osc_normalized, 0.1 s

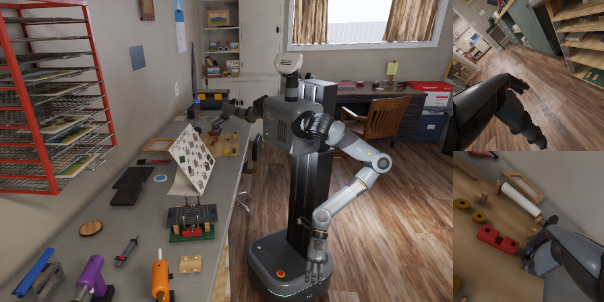R 80 -860 780, 0 1 -100, 87 -50 -1, 8, tips 17 35 123, 25 61 124, 6 58 125, -13 41 64. L 240 435 634, 0 0 -100, -71 -70 0, 96, tips 17 13 122, 29 -106 123, 6 -107 125, -18 -107 121. Base. Camera 902 1078 1568, -38 -83 -41, -90 43 -4

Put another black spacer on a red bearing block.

[0.002, -0.001, 0.044, 0.000, 0.000, 0.000, 1.00, 0.000, 0.000, 0.000, 0.000, 0.000, 0.000, 0.000, 0.000, 0.000, 0.000, 0.000, 0.000, 0.000, 0.000, 0.000, 0.000, 0.000, 0.000, -1.00, 0.000, 0.000, 0.000, 0.000, 0.000, 0.000, 0.000, 0.000, 0.000, 0.000, 0.000, 0.000, 0.000, 0.000, 0.000]
